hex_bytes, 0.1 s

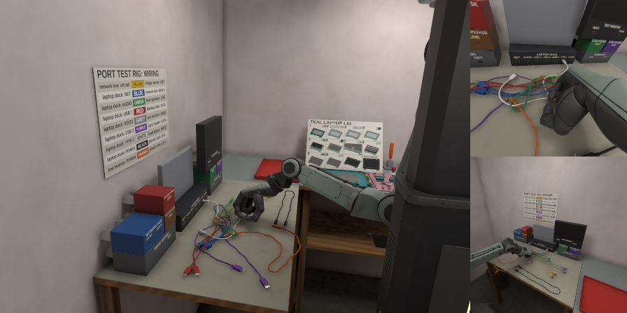R 37 521 1003, -31 90 -30, -69 1 72, 4, tips 22 39 128, 24 73 130, 8 52 90, -13 48 80. Base. Camera 545, 0 27 96, 100 -1 0

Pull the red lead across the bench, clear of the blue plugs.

7C58558357DD80182DF60800800800800800800800800800800800800800800800
